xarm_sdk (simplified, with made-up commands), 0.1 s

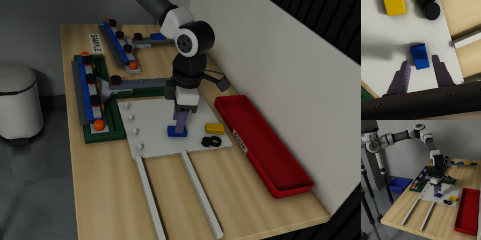R 750 -55 39, -1 -1 -100, -18 -98 1, 40. Base. Camera 512 -601 536, 31 71 -64, 95 -29 15
arm.set_servo_cartesian([749.5, -54.7, 39.1, 179.3, 0.5, -10.6])
arm.set_gripper_position(305)
base.move(0.0, 0.0, 0.0)

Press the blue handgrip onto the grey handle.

arm.set_servo_cartesian([749.5, -54.7, 24.1, 179.2, 0.4, -10.6])
base.move(-0.2, 0.1, 0.0)
